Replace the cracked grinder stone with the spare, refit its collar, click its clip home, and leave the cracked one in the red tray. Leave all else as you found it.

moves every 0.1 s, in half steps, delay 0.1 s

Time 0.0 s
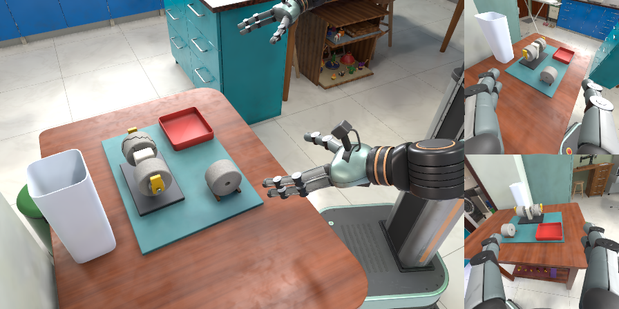C544 R517621503424529442443512581126t500425646i512574647m488574647e634574545 L526619367426544552556496583126t500575645i512426647m488426647e645568332

R502498500 L502498500
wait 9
B500498502
B501494509
B502488518
R500500504 B503481527
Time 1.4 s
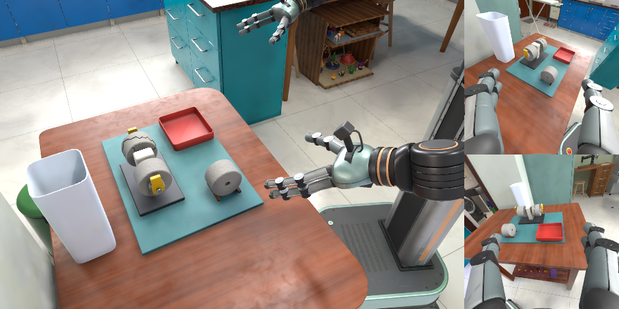C544 R516621502425529440441512580126t500425646i512574647m488574647e633574546 L528619366425543550554496584126t500575645i512426647m488426647e646568334

B503474536
B504468545
B506463553
B507460558
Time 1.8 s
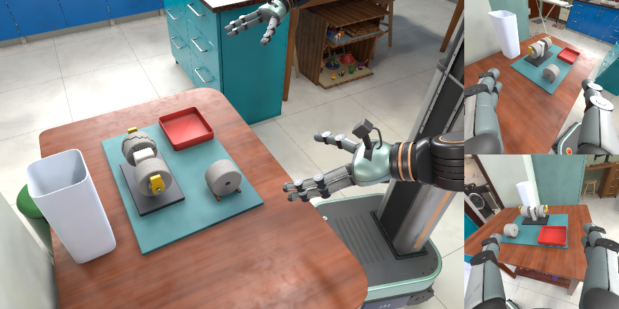C544 R506621499434529431431512571126t500425646i512574647m488574647e615574559 L536619366419543540543496590126t500575645i512426647m488426647e658568350

B508455566
B508451571
B510447577
B510444580
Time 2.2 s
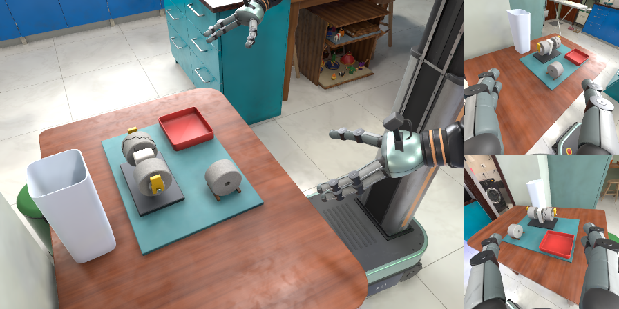C544 R494621492447529420420512558126t500425646i512574647m488574647e595574569 L546619367414543525526496596126t500575645i512426647m488426647e667568369

B510444581
B511441585
B511442584
B511442585
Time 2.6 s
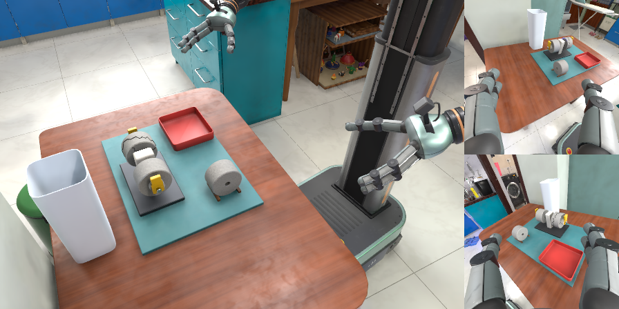C544 R479621482467529410408512537126t500425646i512574647m488574647e559574579 L560619372410543504502496600126t500575645i512426647m488426647e677568402

B511443583
B511445581
B510448575
B509450573
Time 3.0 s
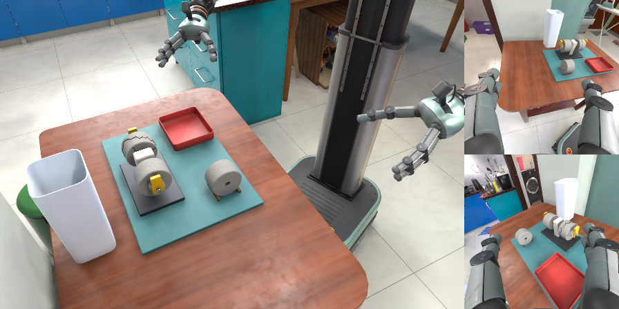C544 R467622466490529405402512514126t500425646i512574647m488574647e521574580 L571619380412544482478496597126t500575645i512426647m488426647e678568437

B508454566
B507458562
B506463554
B504469545
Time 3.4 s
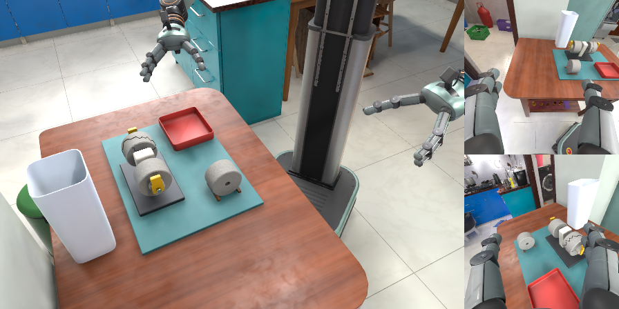C544 R460622452509529405401512495126t500425646i512574647m488574647e490574574 L579619387417544465460496591126t500575645i512426647m488426647e673568466

B504475537
B503480530
L504500500 B502486520
B500493510
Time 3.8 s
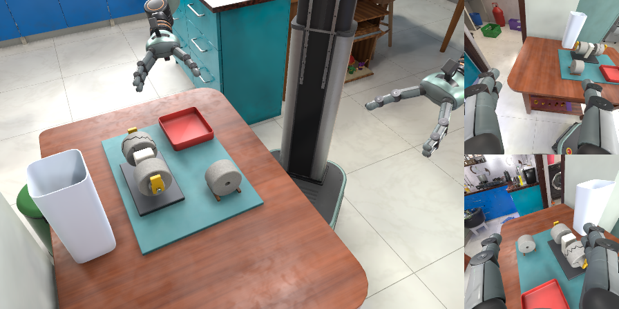C544 R458622444518529406402512485126t500425646i512574647m488574647e474574568 L583619392421544457451496587126t500575645i512426647m488426647e668568481

hold
hold
hold
hold
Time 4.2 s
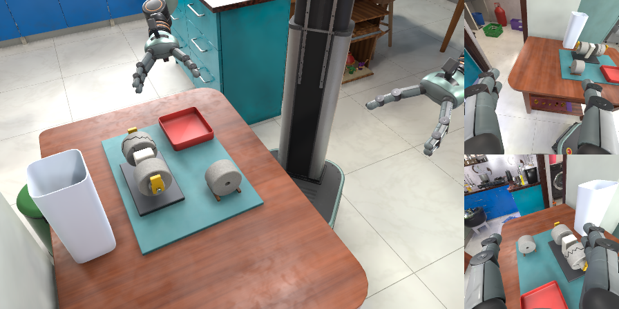C544 R458621443519529406402512484126t500425646i512574647m488574647e471574567 L584619392421544456450496586126t500575645i512426647m488426647e667568484

hold
hold
R488498501498498500500t500508500i500492500m500492500
R480498502496494500500t500512500i500488500m500488500
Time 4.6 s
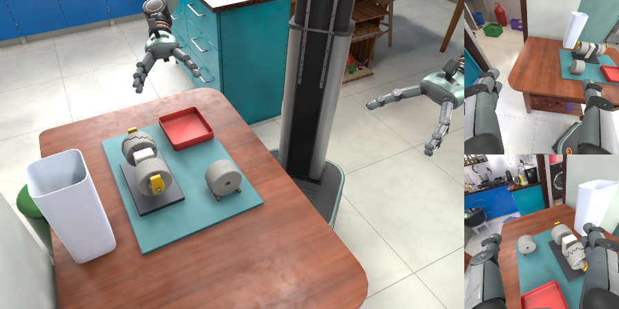C544 R458622443519529406402512484126t500425646i512573647m488573647e471574567 L584619392421544456450496586126t500575645i512426647m488426647e667568484

R476498500496492502500t500511500i500489500m500489500
R474498501496494502500t500509499i500490499m500490499
R474496499494494503500t500507500i500489500m500489500
R474496501494494501500t500506500i500489500m500489500
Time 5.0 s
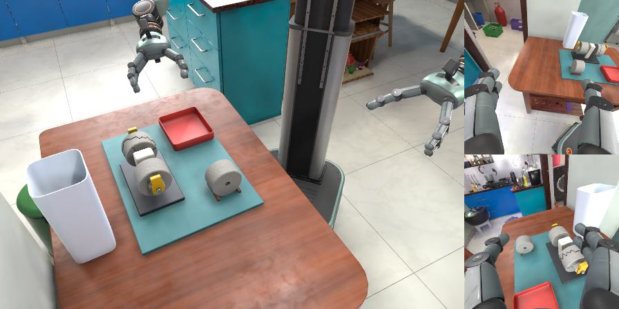C544 R452621443524526406403510478099t500440646i512557647m488557647e466573564 L584619392421544456450496586126t500575645i512426647m488426647e667568484

R474496501494492501500t500506500i500488500m500488500
R474498501496492500500t500507499i500489497m500489497
R476498500496494502500t500507500i500489493m500489493
R476498500496494502500t500508500i500488487m500488487
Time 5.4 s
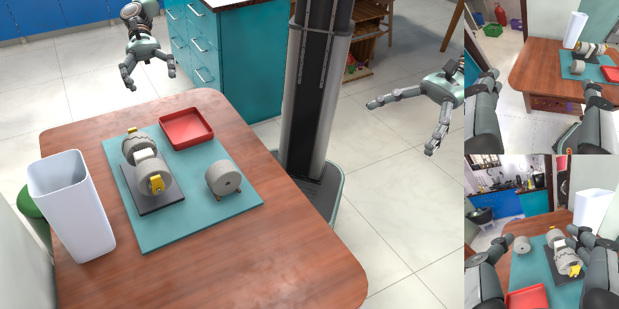C544 R447621443528523407404509473080t500447645i512544645m488544645e463572562 L584619392421544456450496586126t500575645i512426647m488426647e667568484

R476496500494494501500t500508498i500488487m500488487
R476496500494494501500t500509494i500489490m500489490
R476496500496494502500t500509491i500497496m500497496
R476498502496494502500t500511487i500498498m500498498
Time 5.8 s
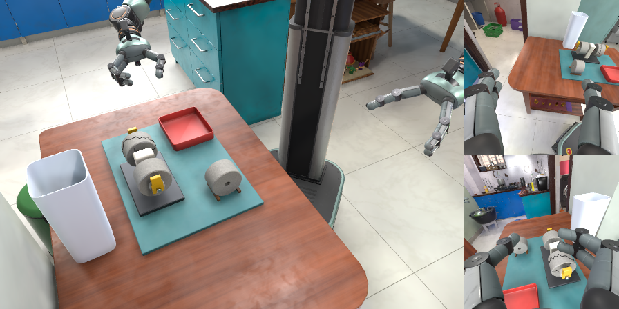C544 R442620443532520408405507468055t500458642i512529631m488529631e460573558 L584619392421544456450496586126t500575645i512426647m488426647e667568484

R476498502496494502500t500511489i500498500m500498500
R474498501496494500500t500508495i500499500m500499500
R474496501494492501500t500501504i500495499m500495499
R476496500494492503500t500494505i500499500m500499500
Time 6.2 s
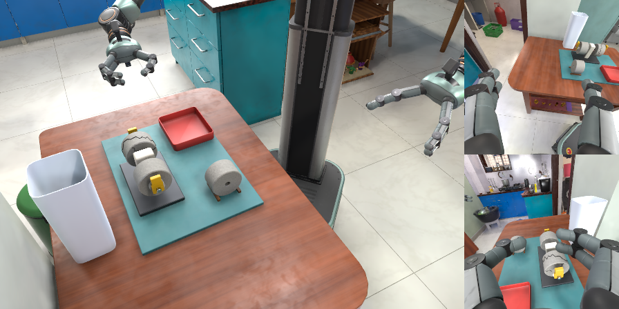C544 R436620443537517409407505463041t500470632i512528631m488528631e457573552 L584619392421544456450496586126t500575645i512426647m488426647e667568484

R476496500496494502500t500500498
R474498501496494500500t500503495
R474498501496494500500
R476496500494494503500
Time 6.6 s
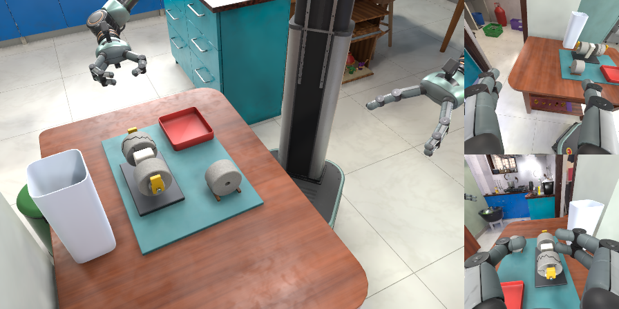C544 R430620443542514410409503458040t500470630i512527631m488527631e454573545 L584619392421544456450496586126t500575645i512426647m488426647e667568484

R476496500494494503500t500502499
R478498500496494502500
R488498501498496500500t500501500
hold
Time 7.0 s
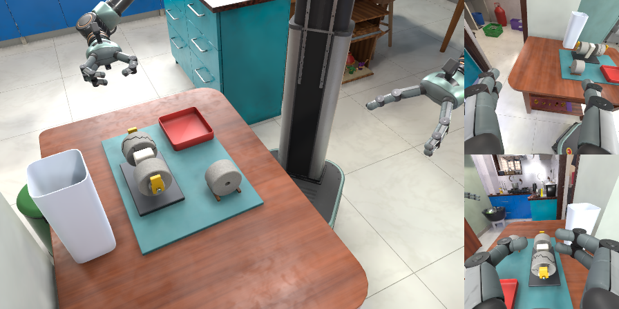C544 R426620443545513411411500455038t500471629i512527631m488527631e453573540 L584619392421544456450496586126t500575645i512426647m488426647e667568484

hold
hold
hold
hold
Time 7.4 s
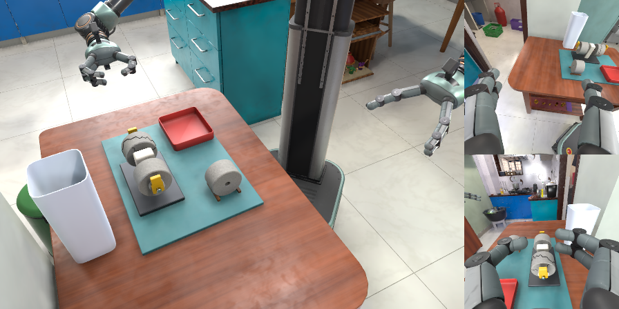C544 R426620443545512412411500455038t500471630i512527631m488527631e452573539 L584619392421544456450496586126t500575645i512426647m488426647e667568484

R502496502
hold
hold
hold
R500500504 L502502502
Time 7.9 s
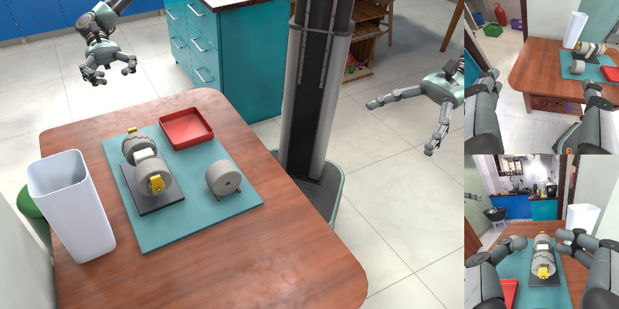C544 R426619443545512412411500455038t500471630i512527631m488527631e452573540 L584619392421544456450496586126t500575645i512426647m488426647e667568484

R500510502e500512500 L500510502e500512500
R502524502e500526500 L500524502e500526500
R502536502e500538498 L500536502e500538500
R502546502e501544494 L502546502e494546503
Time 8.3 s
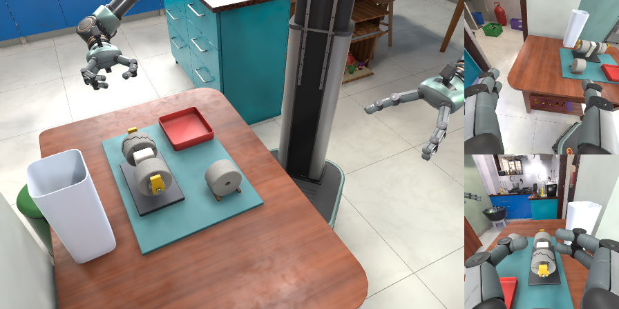C544 R426623443545512412411500455038t500471630i512527631m488527631e452575539 L584623392421544456450496586126t500575645i512426647m488426647e666571484

R500550502e501544490 L502550502e494548503
R500544502e499542494 L502544502e496544500
R500540502e500542498 L500540502e500542500
R502538502e500542502 L500538502e500542500
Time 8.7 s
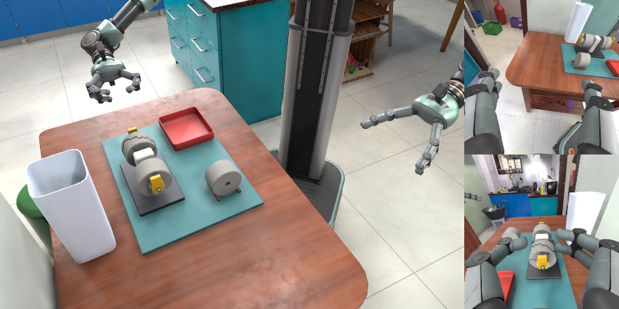C544 R426633443545512412411500455038t500471630i512527631m488527631e453584538 L584633392421544456450496586126t500575645i512426647m488426647e665580484

R502538502e500542500 L502540502e500542500
R500538502e498540502 L502538502e502540500
R500540502e500542500 L502540502e500542500
R500538502e500540500 L500538502e500540500
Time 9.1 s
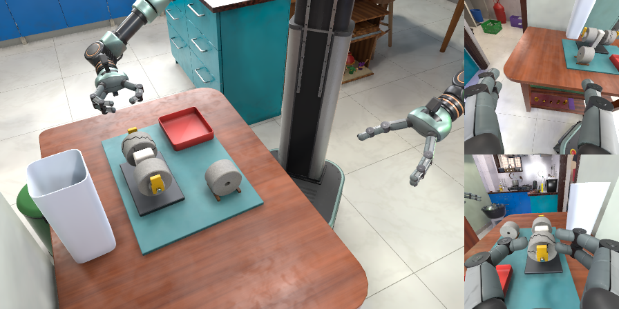C544 R426642443545512412411500455038t500471630i512527631m488527631e453593538 L584642392421544456450496586126t500575645i512426647m488426647e665589484

R502538502e500540500 L500538502e500540500
R502536500e500540502 L500536502e502540498
R502538502e500542500 L502540502e502542500
R500538502e498542502 L502538502e502542500
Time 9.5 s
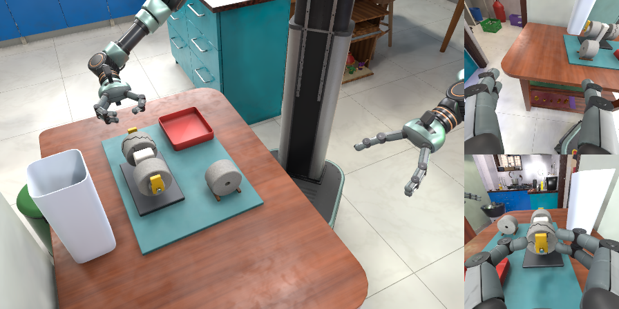C544 R426652443545512412411500455038t500471630i512527631m488527631e453604538 L584652392421544456450496586126t500575645i512426647m488426647e666600484

R500528502e497538508 L502528502e508534497
R500516502e497526508 L500516502e510522495
hold
hold
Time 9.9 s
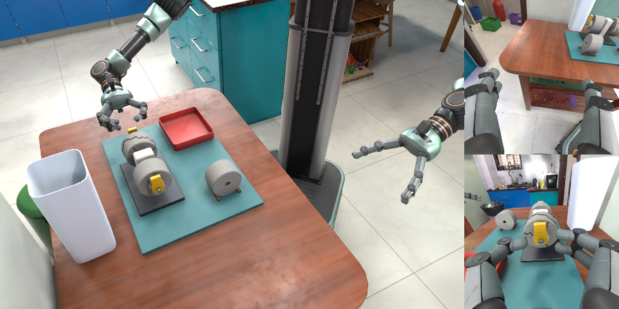C544 R426656443545512412411500455038t500471630i512527631m488527631e452609540 L584656393421544456450496586126t500575645i512426647m488426647e667605484

hold
hold
R509502487
R517504472
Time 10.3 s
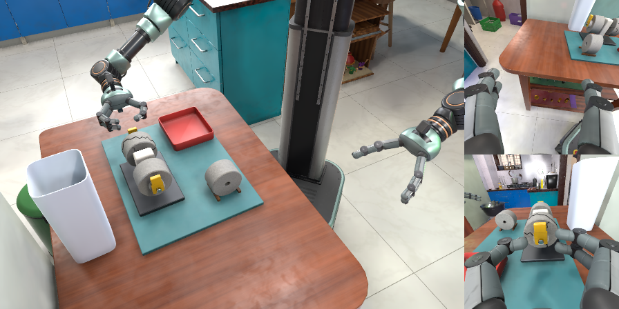C544 R427656442545512412411500455038t500471630i512527631m488527631e453610539 L584656393421544456450496586126t500575645i512426647m488426647e667605484

R523504466
R521504468
R516502476
R511500485 L502498502
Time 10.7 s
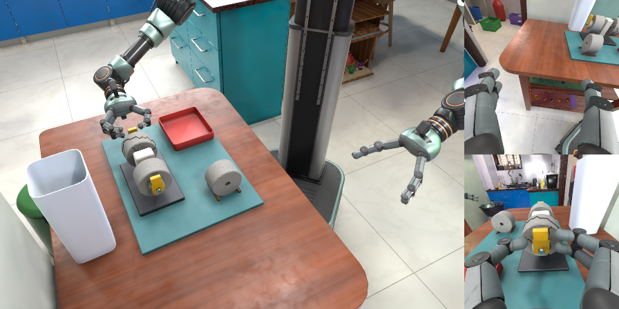C544 R430657436545512412411500455038t500471630i512527631m488527631e455612536 L584656392421544456450496586126t500575645i512426647m488426647e667605484

R509500487
R509500487
hold
hold
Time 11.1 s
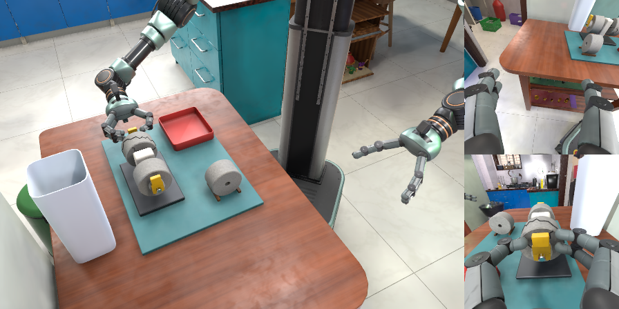C544 R432658433545512412411500455038t500471630i512527631m488527631e456613533 L584656392421544456450496586126t500575645i512426647m488426647e667605484

hold
Rt500508500i500492500m500492500
Rt500512500i500488500m500488500
Rt500511500i500488500m500488500
Rt500508500i500495500m500495500
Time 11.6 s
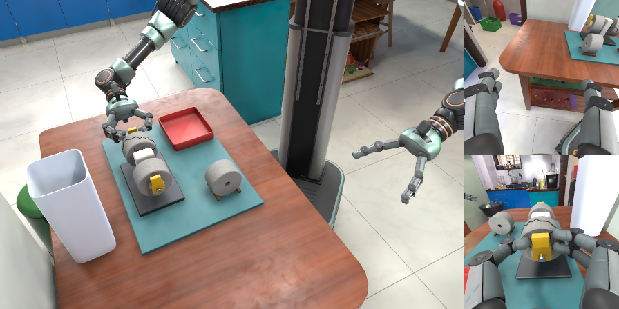C544 R432658433545512412411500455027t500477630i512521631m488521631e456613533 L584656392421544456450496586126t500575645i512426647m488426647e667605484

Rt500495499i500500499m500499499
Rt500501496i500496497m500494496
Rt500507493i500491495m500489494
Rt500512492i500489494m500487493
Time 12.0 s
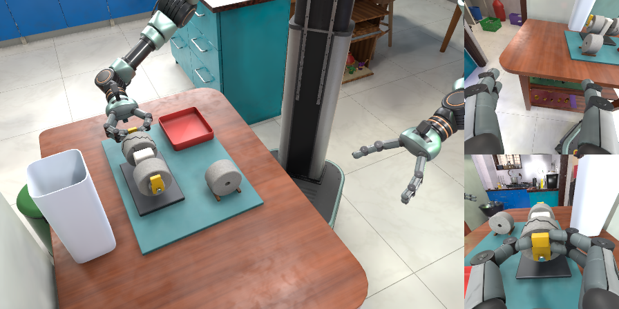C544 R432658432545512412411500455022t500479629i512517630m488518631e456613533 L584656392421544456450496586126t500575645i512426647m488426647e667605484

Rt500511494i500491496m500489495
Rt500513494i500489496m500487495
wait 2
Ri500489495
R502496502
R502494502
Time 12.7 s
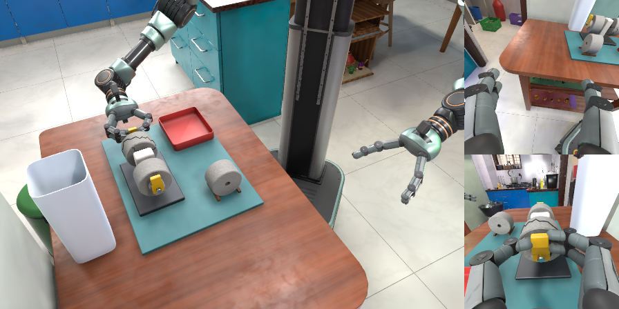C544 R432658432545512411411500455019t500480628i512515630m488517631e456613533 L584656392421544456450496586126t500575645i512426647m488426647e667605484

R502490502
hold
R502480502
R502470504
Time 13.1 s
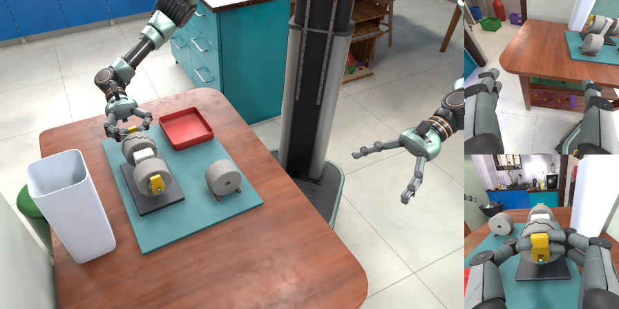C544 R432656432545512412411500455019t500480628i512515630m488517631e456613534 L584656392421544456450496586126t500575645i512426647m488426647e667605484

R502468504
R500482502
hold
hold
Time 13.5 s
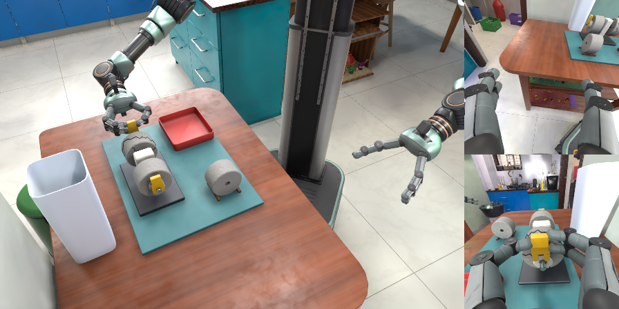C544 R432652433545512412411500455019t500480628i512515630m488517631e454611538 L584656393421544456450496586126t500575645i512426647m488426647e667605484

hold
R499482506504500504500t500512494m500487493
R493470515511500505500
R489480527519500510500
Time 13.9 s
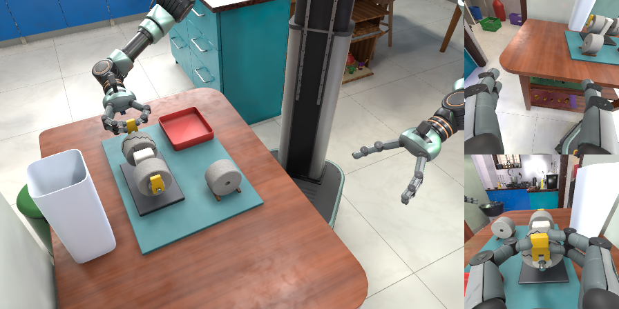C544 R431650433545515412411500455019t500480628i512515630m488517631e454611539 L584656392421544456450496586126t500575645i512426647m488426647e667605484

R484502538528500515500
R480514542532498517500
R478516542534498517500
R480516542534500519500
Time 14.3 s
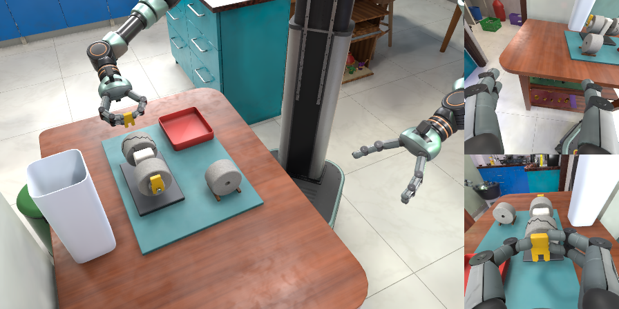C544 R428651441543537417411500454019t500480628i512515630m488517631e448604548 L584656393421544456450496586126t500575645i512426647m488426647e667605484

R482514540532500519500
R482516542534500519500
R480516540534500517500
R480518542534500517500
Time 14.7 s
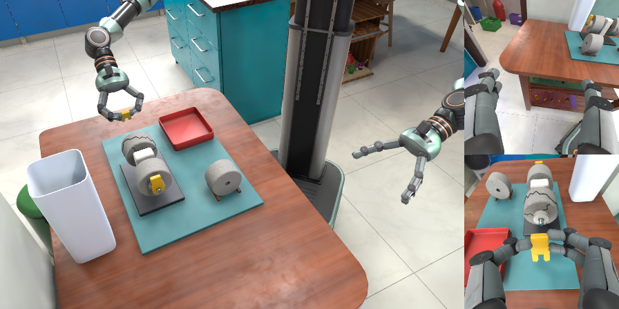C544 R423655450536562430411500454019t500480628i512515630m488517631e443596554 L584656392421544456450496586126t500575645i512426647m488426647e667605484

R482518540534500517500
R482520538534500519500
R482522538534500519500
R482524536534500519500
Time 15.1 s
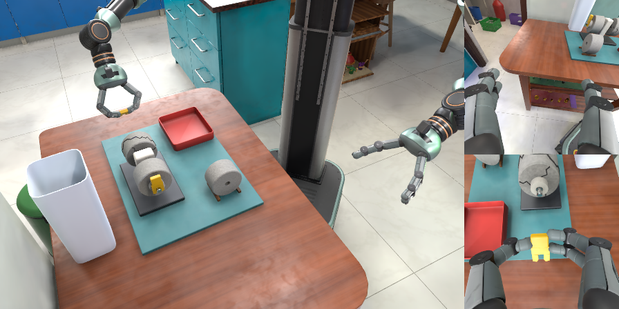C544 R418661459526583450411500454019t500480628i512515630m488517631e440591556 L584656392421544456450496586126t500575645i512426647m488426647e667605484

R483526536534500517500
R483528534534500517500
R483532532534500519500
R485536530534500519500
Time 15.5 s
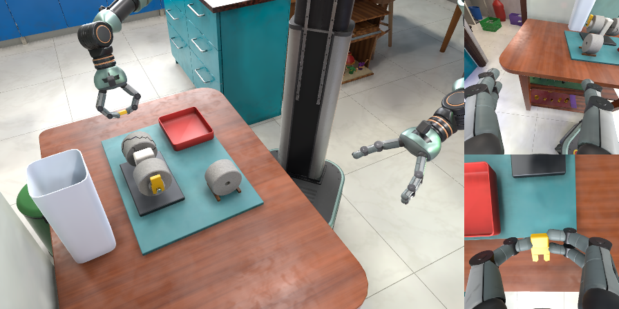C544 R415667466516594469411501455019t500480628i512515630m488517631e441594553 L584656392421544456450496586126t500575645i512426647m488426647e667605484

R487540527534500519500
R487544527534500519500
R486548525532500517500t500512495i500488494m500486492
R492548519521500512500
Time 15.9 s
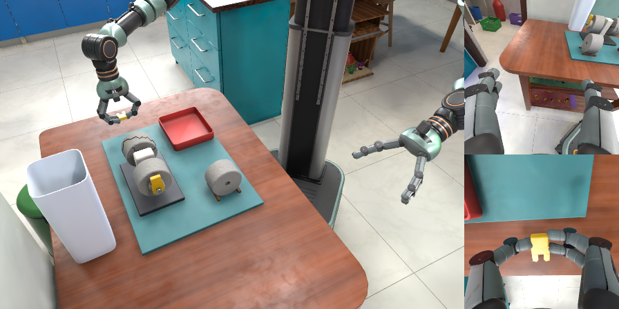C544 R411676472504600493411500455019t500480628i512515630m488517631e447604545 L584656392421544456450496586126t500575645i512426647m488426647e667605484

R497546510
R501534506
R500520502t500510496i500492496m500490495 L500498502
Rt500503499i500497499m500496499
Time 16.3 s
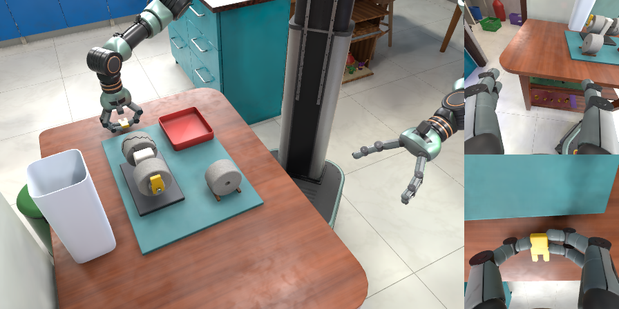C544 R410685474500600500411500455019t500479629i512514630m488516630e452609540 L584656392421544456450496586126t500575645i512426647m488426647e667605484

Rt500499500i500501500m500501500
Rt500498499i500502500m500502500
Rt500497500i500503500m500503500
Rt500497499i500504500m500504500
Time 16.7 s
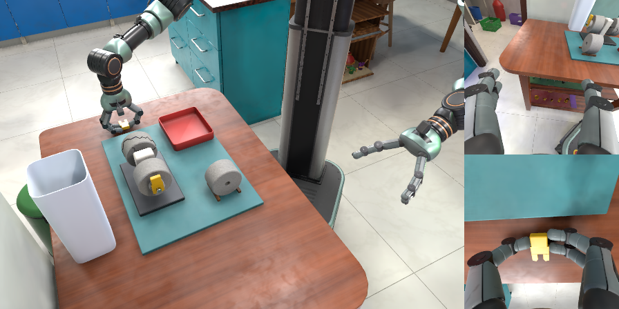C544 R410686474500600500411500455023t500476630i512516630m488518630e453610539 L584656392421544456450496586126t500575645i512426647m488426647e667605484

Rt500494500i500509500m500507500
R500500502502500500500t500498500
hold
R502498500
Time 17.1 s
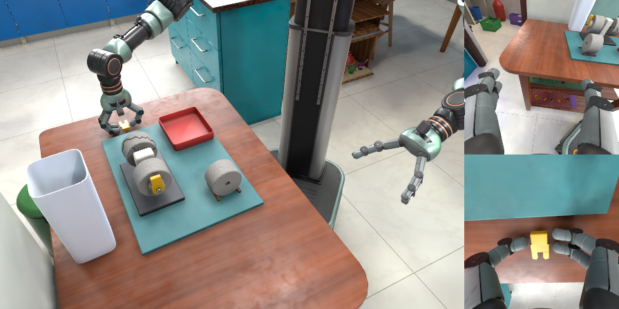C544 R410686474500600501411501455035t500473629i512524630m488525631e453610538 L584656392421544456450496586126t500575645i512426647m488426647e667605484

hold
hold
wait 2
R500476500496500498500t500495500i500505500m500505500
R502456498492500497500
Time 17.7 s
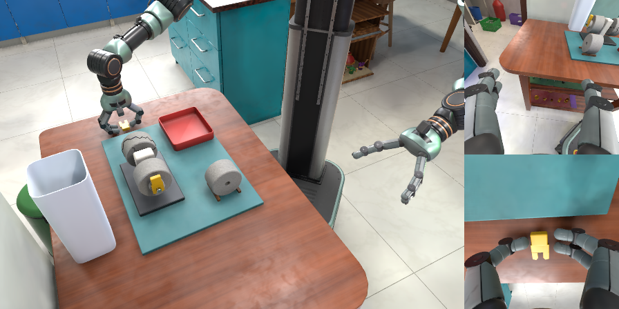C544 R410686474501600500411501455035t500473629i512525630m488525631e452609539 L584656392421544456450496586126t500575645i512426647m488426647e667605484

R507452491483500492500
R512464483472500485500
R512470479466500481500
R512474479464500482500
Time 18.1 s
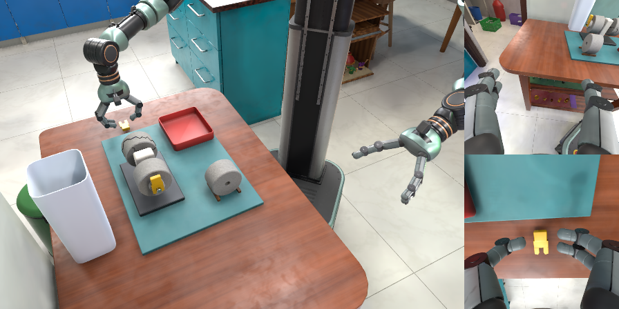C544 R412678471506599489411500455044t500468629i512530631m488530631e448604545 L584656392421544456450496586126t500575645i512426647m488426647e667605484

R512476479466500483500
R514476479466500483500
R514476479464500482500
R514478479464500482500
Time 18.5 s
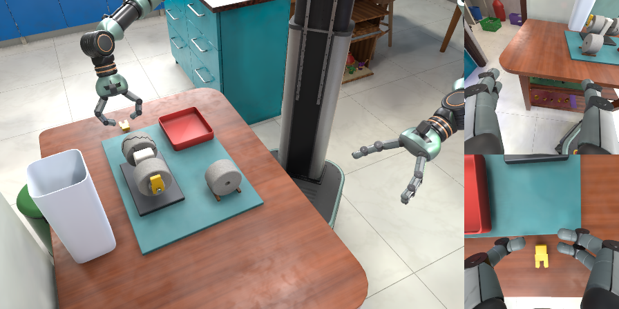C544 R414672466518592464411500454045t500468629i512530631m488530631e444598552 L584656392421544456450496586126t500575645i512426647m488426647e667605484

R514478479466500481500
R516476476464500482500
R514478479466500481500
R514480477464500482500
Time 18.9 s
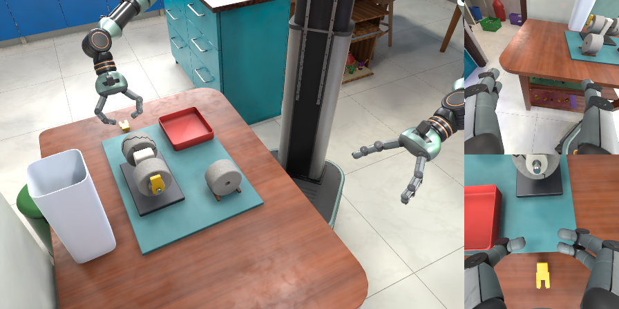C544 R418667460531574441411500454045t500468629i512530631m488530631e443596555 L584656392421544456450496586126t500575645i512426647m488426647e667605484

R516484474464500482500
R518486474466500481500
R519488474464500482500
R519492472464500482500
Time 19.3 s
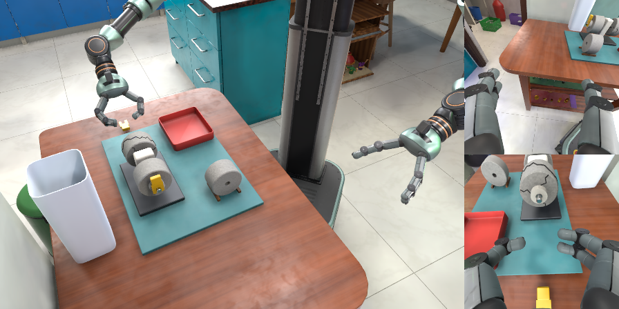C544 R420664454538556426411500454045t500468629i512530631m488530631e446599553 L584656392421544456450496586126t500575645i512426647m488426647e667605484

R519496472466500483500
R519498470466500481500
R519500472466500481500
R519502472466500483500
